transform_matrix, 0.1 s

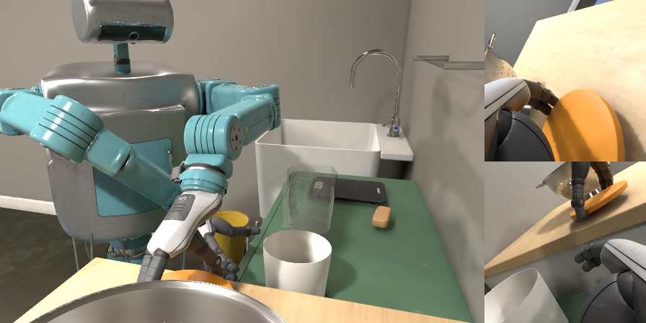R 549 114 869, 67 69 -29, 72 -70 0, 96, tips 15 -31 112, 21 124 112, 4 124 114. L 688 -59 917, 21 8 -97, -50 86 -3, 96, tips 15 22 117, 21 -117 117, 4 -117 119. Camera 1095 -193 1231, -84 45 -29, 47 88 -1
right matrix: 0.202 0.717 0.667 0.549 0.211 -0.697 0.685 0.114 0.956 0.003 -0.292 0.869; gripper: 0.096; thumb: 0.015 -0.031 0.112; index: 0.021 0.124 0.112; middle: 0.004 0.124 0.114
left matrix: -0.838 -0.502 0.212 0.688 -0.496 0.864 0.084 -0.059 -0.225 -0.035 -0.974 0.917; gripper: 0.096; thumb: 0.015 0.022 0.117; index: 0.021 -0.117 0.117; middle: 0.004 -0.117 0.119

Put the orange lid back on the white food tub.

right index: 0.021 0.125 0.112; middle: 0.004 0.125 0.113
left matrix: -0.838 -0.502 0.212 0.688 -0.496 0.864 0.084 -0.059 -0.225 -0.035 -0.974 0.918; thumb: 0.016 0.018 0.118; index: 0.021 -0.114 0.118; middle: 0.004 -0.115 0.119
